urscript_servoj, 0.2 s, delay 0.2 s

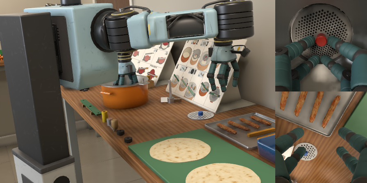R joints 96 59 -98 109 -88 86 41, 454 -238 153, 0 0 -100, -99 -16 0, 53, tips 19 -35 131, 19 35 131, -19 35 131, -19 -36 131. L joints 103 62 -124 113 -93 67 44, 424 270 56, 0 0 -100, 99 -12 0, 18, tips 19 17 131, 19 -17 131, -19 -9 131, -19 7 131. Torso joints 772. Base. Camera -544 -1079 490, 58 77 -25, 78 -62 -8
servoj([1.6690, 1.0211, -1.7036, 1.9079, -1.5399, 1.5050, 0.7184]) # right
rq_move(134) # right
set_thumb([0.019, -0.035, 0.131]) # right
set_index([0.019, 0.035, 0.131]) # right
set_middle([-0.019, 0.035, 0.131]) # right
set_ring([-0.019, -0.036, 0.131]) # right
servoj([1.8037, 1.0742, -2.1713, 1.9715, -1.6255, 1.1643, 0.7595]) # left
rq_move(215) # left
set_thumb([0.019, 0.017, 0.131]) # left
set_index([0.019, -0.017, 0.131]) # left
set_middle([-0.019, -0.009, 0.131]) # left
set_ring([-0.019, 0.007, 0.131]) # left
set_torso([0.772])
set_base([0.000, 0.000, 0.0000])

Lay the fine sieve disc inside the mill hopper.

rq_move(133) # right
rq_move(195) # left
set_thumb([0.019, 0.022, 0.131]) # left
set_index([0.019, -0.021, 0.131]) # left
set_middle([-0.019, -0.021, 0.131]) # left
set_ring([-0.019, 0.023, 0.131]) # left
set_base([0.000, 0.000, 0.0001])
